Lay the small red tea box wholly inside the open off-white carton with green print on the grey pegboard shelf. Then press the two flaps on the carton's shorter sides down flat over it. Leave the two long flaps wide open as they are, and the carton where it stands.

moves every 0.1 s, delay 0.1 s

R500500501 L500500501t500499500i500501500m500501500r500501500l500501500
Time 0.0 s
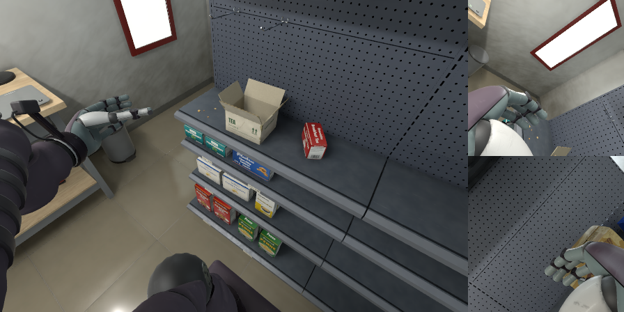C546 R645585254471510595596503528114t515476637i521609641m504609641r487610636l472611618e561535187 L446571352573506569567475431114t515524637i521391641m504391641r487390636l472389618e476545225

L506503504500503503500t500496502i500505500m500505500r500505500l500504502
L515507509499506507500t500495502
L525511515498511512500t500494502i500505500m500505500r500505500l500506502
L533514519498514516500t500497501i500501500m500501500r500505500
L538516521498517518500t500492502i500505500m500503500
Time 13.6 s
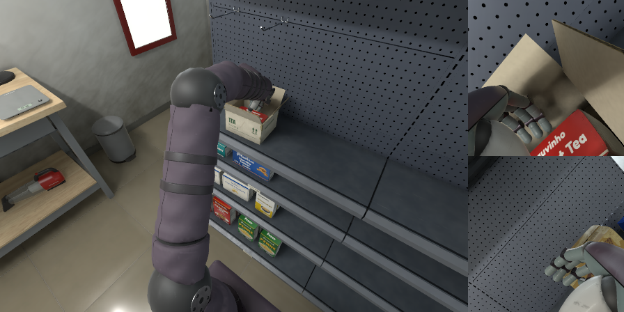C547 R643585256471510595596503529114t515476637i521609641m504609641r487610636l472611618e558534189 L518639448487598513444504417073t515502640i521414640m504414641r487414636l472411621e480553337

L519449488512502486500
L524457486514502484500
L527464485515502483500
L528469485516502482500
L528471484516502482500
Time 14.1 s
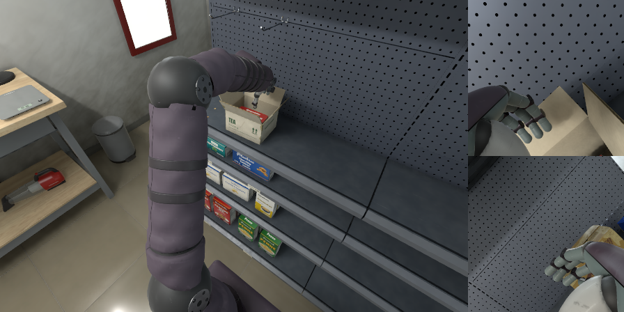C547 R643585257471510595596503529114t515476637i521609641m504609641r487610636l472611618e558534189 L528620444508594532445531422072t515502640i521414640m504415641r487414636l472411621e478544326

L528472484516502482500
L530475482516502482500
L534481481515502482500
L536489480514502484500
L536496480512502486500
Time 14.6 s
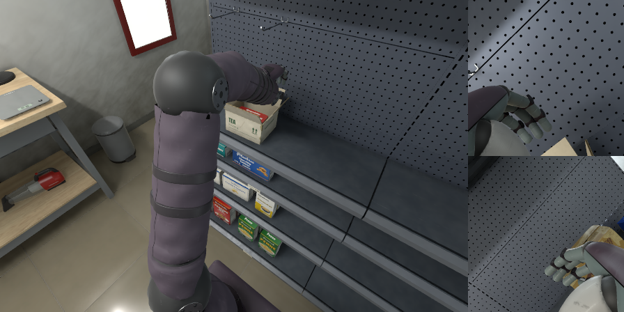C547 R643585257471510595596503529114t515476637i521609641m504609641r487610636l472611618e558534189 L543611438531581550454559434072t515502640i521414640m504415641r487414636l472411621e486540317

L529500484510501490500
L517501489
hold
hold
hold
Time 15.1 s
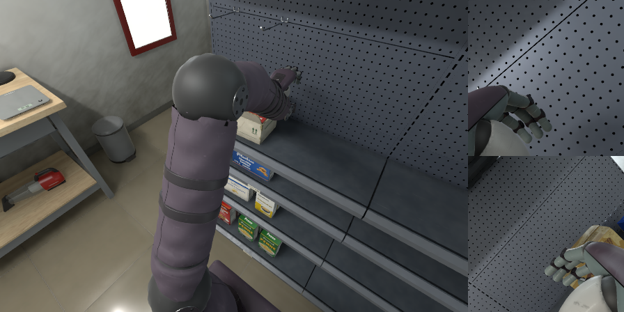C547 R643585257471510595596503529114t515476637i521609641m504609641r487610636l472611618e558534189 L550610435538573557459568439072t515502640i521414640m504415641r487414636l472411621e491540316

hold
L500513499
L499525500
L493529504
L485524510
L472512518e494508516
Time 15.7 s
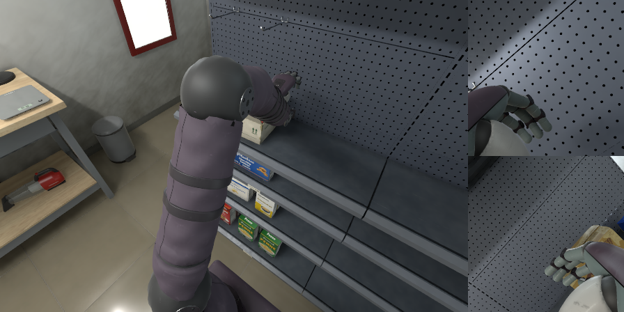C546 R646586254471510595596503528114t515476637i521609641m504609641r487610636l472611618e561535187 L553618433538573557459568440072t515502640i521414640m504415641r487414636l472411621e496543317

L462504524e486507517
L455501529e483507518
L453504530e483510521
L458512527e489513522
L465519522
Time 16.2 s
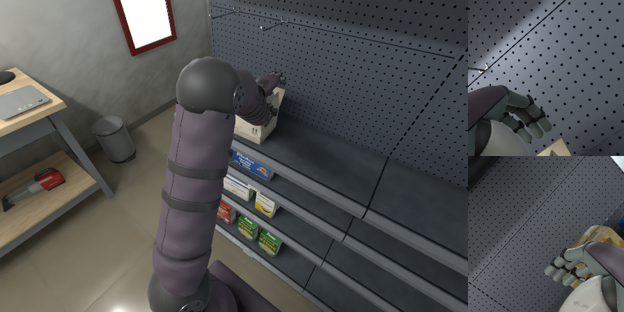C547 R643585257471510595596503529114t515476637i521609641m504609641r487610636l472611618e558534189 L534621446538573557459568439072t515502640i521414640m504415641r487414636l472411621e488546326

L475522515
L484522510
L491516504
L495507502
L489490506
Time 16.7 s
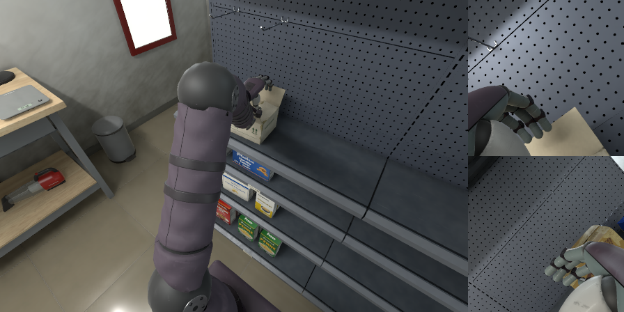C547 R643585257471510595596503529114t515476637i521609641m504609641r487610636l472611618e558534189 L527628450538573557459568439072t515502640i521414640m504415641r487414636l472411621e488550332

L481475512
L467465522
L455463529
L446465535
L442467538e478511515
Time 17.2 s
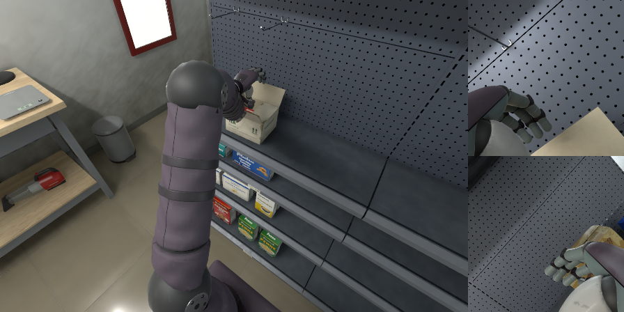C547 R643585256471510595596503529114t515476637i521609641m504609641r487610636l472611618e558534189 L517618457538573557459568439072t515502640i521414640m504415641r487414636l472411621e480550333

L440472539e481517520
L440480539e484523525
L446495535
L456511528
L474524516
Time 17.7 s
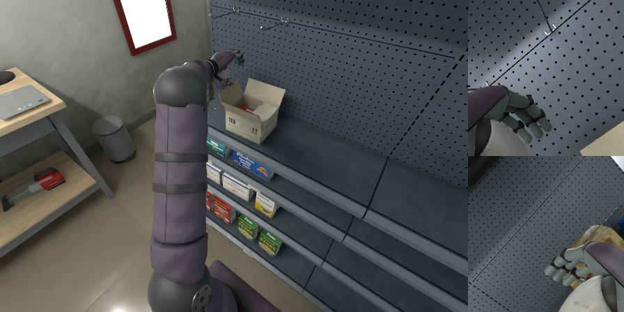C547 R643585257471510595596503529114t515476637i521609641m504609641r487610636l472611618e558534189 L494611473538574556459568439072t515502640i521414640m504415641r487414636l472411621e474558342

L492530503
L513523489
L530512478
L542503470
L548502466
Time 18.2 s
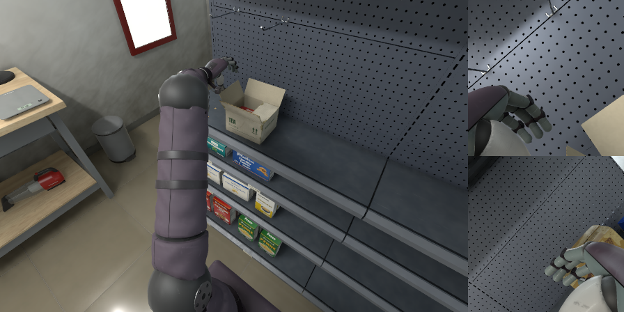C547 R643585256471510595596503529114t515476637i521609641m504609641r487610636l472611618e558534189 L498619470538573557459568440072t515502640i521414640m504415641r487414636l472411621e476558342

L545510467
L540518471e518489488
L528524478
L518524486
L508518492
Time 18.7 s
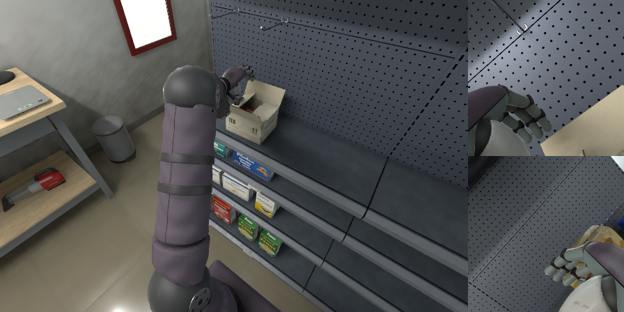C546 R646585254471510595596503528114t515476637i521609641m504609641r487610636l472611618e561535187 L516626459538573557459568440072t515502640i521414640m504415641r487414636l472411621e484555336

hold
L501503498
hold
hold
hold
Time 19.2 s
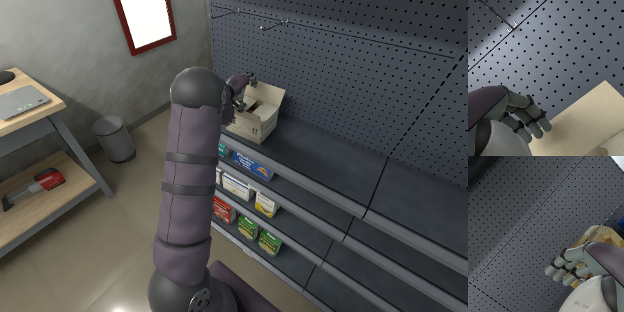C547 R643585256471510595596503529114t515476637i521609641m504609641r487610636l472611618e558534189 L513628460538573557459568439072t515502640i521414640m504415641r487414636l472411621e482555338

L499485499501500499500t500506500i500494500m500494499r500494500l500494500
L498471498502500498500t500517500i500482501m500482500r500483500l500483500
L497454496503500497500t501520498i500478500m500477500r500478500l500479497
L495444493504500497500i500484500r500483500
L490442486505500497500t500507497
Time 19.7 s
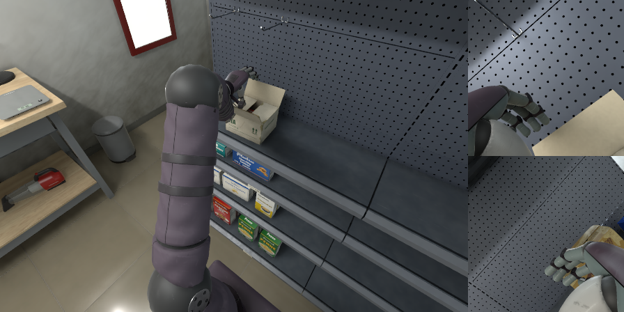C547 R643585256471510595596503529114t515476637i521609641m504609641r487610636l472611618e558534189 L513620459539571558460570441111t515520639i521394641m504394641r487394636l472391619e479551334

L483444476506500496500t500503499i500498500
L474454466506500496500
L468462458506500495500
L465469453506500495500
L464473452506501495500
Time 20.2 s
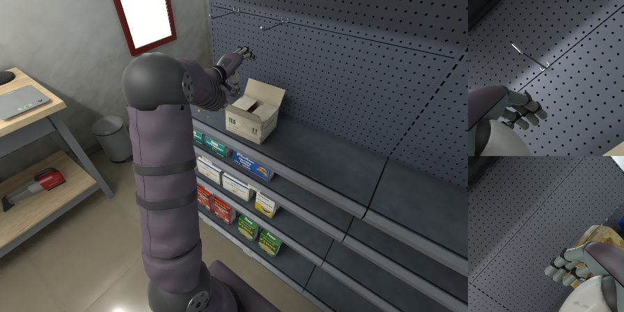C547 R643585257471510595596503529114t515476637i521609641m504609641r487610636l472611618e558534189 L504599447543563564465577447114t515524637i521390641m504391641r487390636l472389618e465540319

L468477456506501496500
L473482463505501497500
L482489475
L490494487
hold
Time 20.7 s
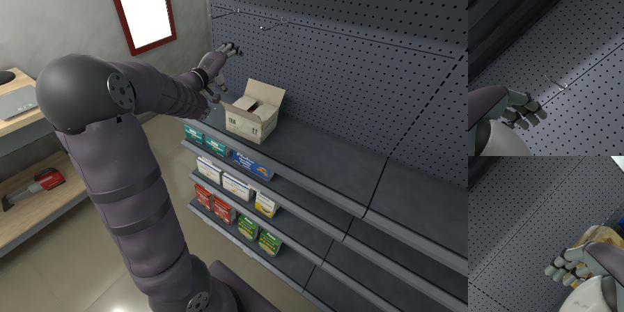C546 R645585254471510595596503529114t515476637i521609641m504609641r487610636l472611618e561535187 L498593433546558568467582453114t515524637i521390641m504391641r487390636l472389618e456537305

hold
hold
hold
hold
hold
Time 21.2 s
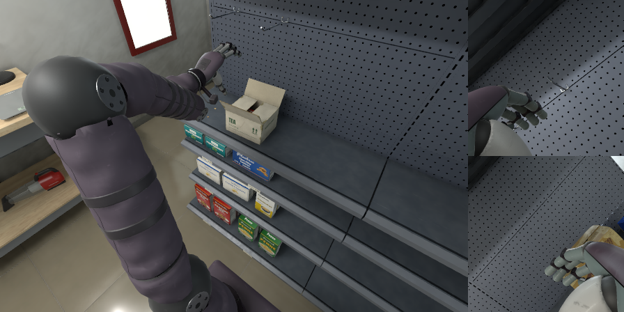C546 R645586254471510595596503528114t515476637i521609641m504609641r487610636l472611618e561535187 L498593432546558568467582453114t515524637i521390641m504391641r487390636l472389618e456537304

hold
hold
hold
hold
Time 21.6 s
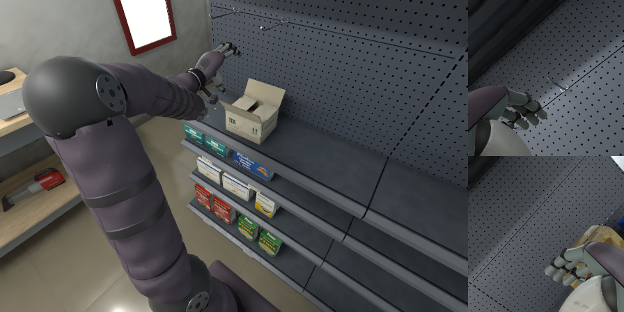C546 R645586254471510595596503528114t515476637i521609641m504609641r487610636l472611618e561535187 L498593432546558568467582453114t515524637i521390641m504391641r487390636l472389618e456537304

hold
hold
hold
hold
hold
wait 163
done
